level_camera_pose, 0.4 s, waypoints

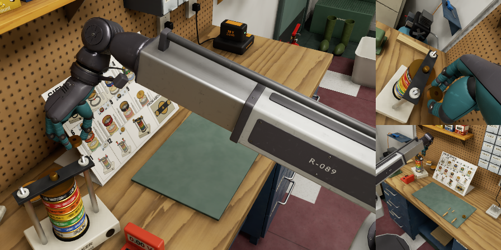R -243 526 584, 1 100 0, -81 1 -59, 23, tips 15 29 121, 24 67 123, 7 67 123, -8 28 64, -17 31 56. Base. Camera 794, 0 64 77, 100 0 0
R439631396501600500419501441023t500500500i500500500m500500500r500500500l500500500 B500500500

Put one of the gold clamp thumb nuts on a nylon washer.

R421629378501600500431501428007t501512496i499493499m500495498r500500499
